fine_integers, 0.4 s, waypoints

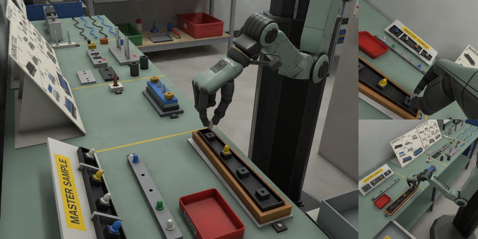R 374 -381 969, 3 -8 -100, 36 -93 8, 0, tips 20 42 148, 22 68 150, 9 54 76, -13 51 67. Base. Camera 1181 -484 1416, -88 2 -48, 3 100 0
37434,-38090,96901,30093,5603,203,0,1955,4203,14815,2165,6828,14982,853,5390,7564,-1348,5128,6728,0,0,0

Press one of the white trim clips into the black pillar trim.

37481,-38039,96581,30108,5607,165,56,2051,5545,14350,2360,5507,14496,848,5400,7613,-1344,5089,6749,21,0,-1
